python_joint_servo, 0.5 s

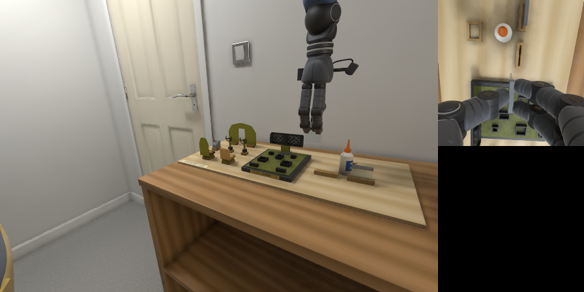R joints 116 40 -120 104 -74 17 -28, 764 -270 144, -2 0 -100, -100 3 2, 2, tips 0 -13 176, 15 12 178, -15 12 177. Torso joints 621. Base. Camera 170 -375 277, 77 56 -30, 57 -82 -7
arm.servo_j([2.025, 0.705, -2.086, 1.811, -1.296, 0.292, -0.481])
arm.gripper.move(0.002)
arm.move_thumb(0.000, -0.013, 0.176)
arm.move_index(0.015, 0.012, 0.178)
arm.move_middle(-0.015, 0.012, 0.177)
torso.move(0.621)
base.move(0.000, 0.000, 0.000)

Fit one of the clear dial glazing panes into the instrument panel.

arm.servo_j([2.022, 0.495, -2.117, 1.648, -1.242, 0.412, -0.423])
arm.gripper.move(0.001)
arm.move_thumb(0.000, -0.004, 0.173)
arm.move_index(0.015, 0.005, 0.175)
arm.move_middle(-0.015, 0.007, 0.175)
